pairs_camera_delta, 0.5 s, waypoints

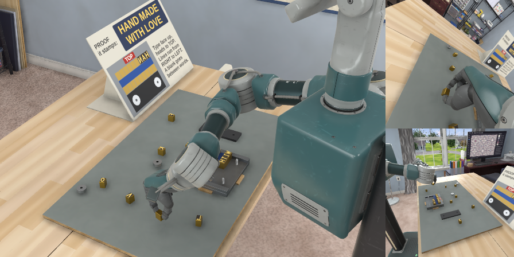R -78 196 1139, 1 81 59, -71 -41 57, 7, tips 15 30 125, 16 59 126, 6 44 67, -10 41 60, -21 40 54. Camera 885, 0 -82 -58

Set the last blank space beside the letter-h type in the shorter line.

position x=+64 y=-67 z=+55 rotation rx=-0.1 ry=-5.3 rz=-3.5 grip=-7 thumb thumb_x=+1 thumb_y=+9 thumb_z=-2 index index_x=+1 index_y=-8 index_z=-2 middle middle_x=+0 middle_y=+0 middle_z=-2 ring ring_x=-1 ring_y=+2 ring_z=-2 little little_x=+0 little_y=+1 little_z=-1
